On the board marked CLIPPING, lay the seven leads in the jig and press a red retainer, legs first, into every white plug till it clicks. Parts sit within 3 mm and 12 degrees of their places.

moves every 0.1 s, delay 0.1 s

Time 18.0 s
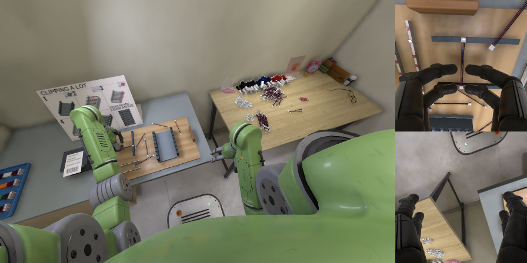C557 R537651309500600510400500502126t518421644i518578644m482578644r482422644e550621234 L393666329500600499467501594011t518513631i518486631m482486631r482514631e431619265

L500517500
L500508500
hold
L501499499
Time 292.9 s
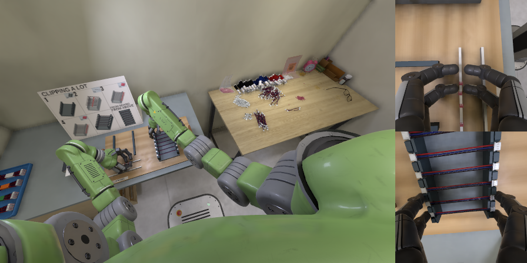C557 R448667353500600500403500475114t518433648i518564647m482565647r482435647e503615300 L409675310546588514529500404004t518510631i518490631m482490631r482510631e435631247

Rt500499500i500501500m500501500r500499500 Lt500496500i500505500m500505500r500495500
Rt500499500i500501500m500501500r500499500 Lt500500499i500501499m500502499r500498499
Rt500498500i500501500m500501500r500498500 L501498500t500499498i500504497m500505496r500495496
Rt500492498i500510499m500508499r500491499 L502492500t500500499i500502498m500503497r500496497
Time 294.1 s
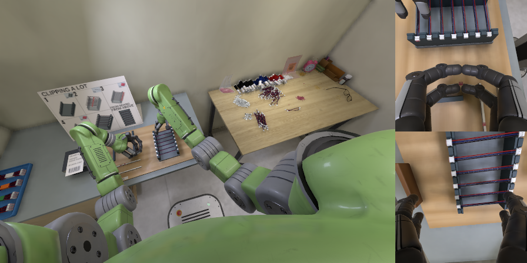C557 R463660356499600501403499474126t518421644i518579644m482579644r482421644e510615299 L423666328555583512523499403000t518507630i518494630m482491631r482508631e433629257

R548500509499495499500 L531500527503504492500
R537500506500495499500 L526500518502502495500
R525500503500496499500 L520500510
R513500501 L513500504
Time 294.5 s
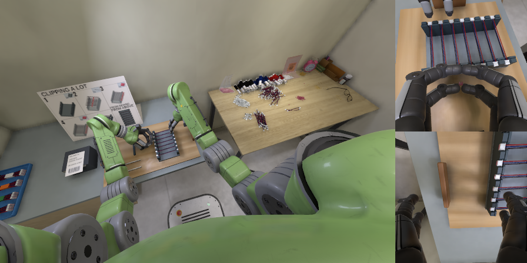C557 R481660360499600500406499467126t518421644i518579644m482579644r482421644e520618296 L435667338564577510517499401000t518507630i518494630m482491631r482508631e432631265

L507500502
L503500500
hold
hold
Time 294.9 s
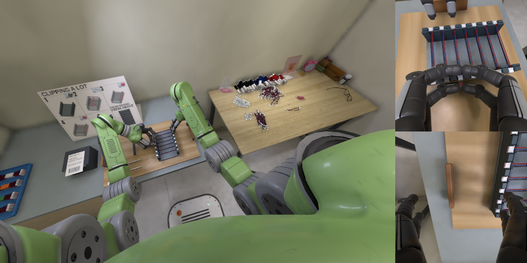C557 R483660360500600500406500466126t518421644i518579644m482579644r482421644e522618297 L438667340564576511517500401000t518507630i518494630m482491631r482508631e433632265

R501499499
L501499499501500501500
L502499498504499502500
L502499498507499502500
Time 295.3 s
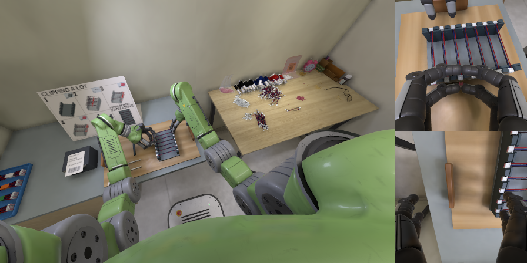C557 R483660360500600500406500466126t518421644i518579644m482579644r482421644e522618297 L438667340563577512517501401000t518507630i518494630m482491631r482508631e434632265

L503500498
L503500499502500501500
L502500500
hold
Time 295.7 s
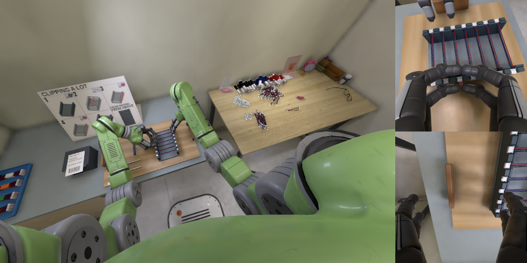C557 R483660360500600500406500466126t518421644i518579644m482579644r482421644e522618297 L439667339561577517518507402000t518507630i518494630m482491631r482508631e435634262

L501499501
hold
L501499500
hold
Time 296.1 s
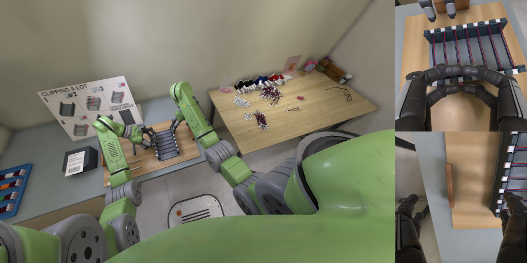C557 R483660360500600500406500466126t518421644i518579644m482579644r482421644e522618297 L439667340561577517518507402000t518507630i518494630m482491631r482508631e435634262

hold
hold
L502499500499494504500
L503500500498489508500
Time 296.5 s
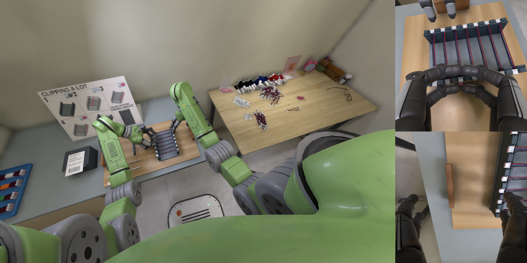C557 R483660360500600500406500466126t518421644i518579644m482579644r482421644e522618297 L439667340561578517519507402000t518507630i518494630m482491631r482508631e435634262

L504500500498488510500
L503499500498489510500
L502499500499493506500
hold
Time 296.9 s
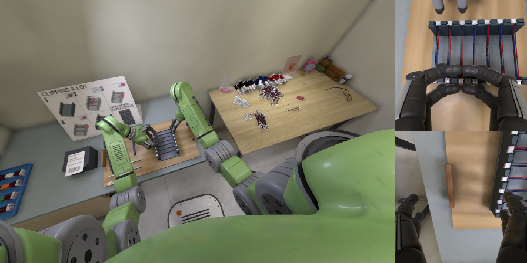C557 R483660360500600500406500466126t518421644i518579644m482579644r482421644e522618297 L440667341546586524534508406000t518507630i518494630m482491631r482508631e439636258

L501500499
hold
hold
hold
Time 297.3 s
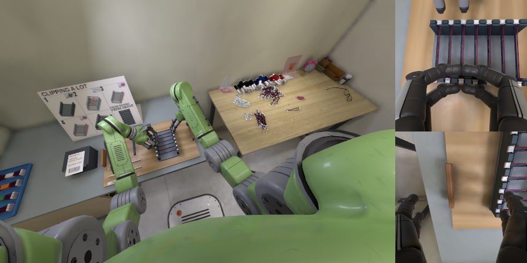C557 R483660360500600500406500466126t518421644i518579644m482579644r482421644e522618297 L440667341545586524535508407000t518507630i518494630m482491631r482508631e440636257

hold
hold
hold
hold
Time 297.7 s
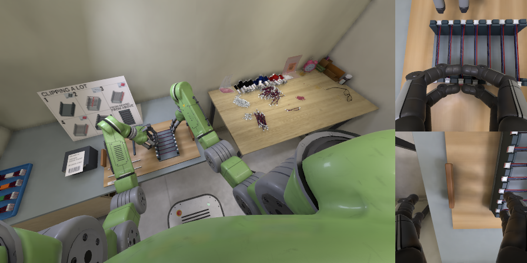C557 R483660360500600500406500466126t518421644i518579644m482579644r482421644e522618297 L440667341545586524535508407000t518507630i518494630m482491631r482508631e440636257

hold
hold
hold
Lt500501500i500500499m500502498r500498498
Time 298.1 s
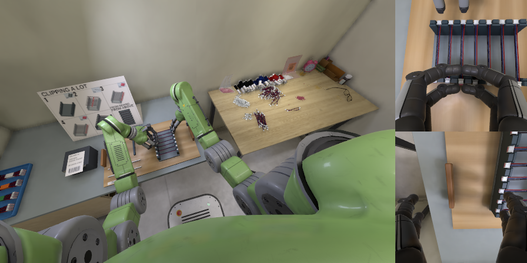C557 R483660360500600500406500466126t518421644i518579644m482579644r482421644e522618297 L440667341545586524535508407000t518507630i518494630m482491631r482508631e440636257

Lt500503500i500497500m500499499r500501499
R500499499 L499499499t500504501i500494501m500497500r500503500
R494499497500501500500 L493499496t500504501m500496500r500504500
R486499493500502500500 L486499492
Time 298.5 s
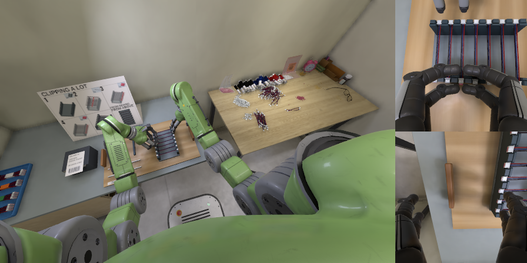C557 R482660360500600500406500467126t518421644i518579644m482579644r482421644e522618297 L439667340545586524535508407004t518511630i518490630m482490630r482510631e440636257

R476499489500503500500 L477500485
R466499486500504500500 L470500478
R459500484501504500500 L465502471499500500500
R455500482501504500500 L464505464498501500500
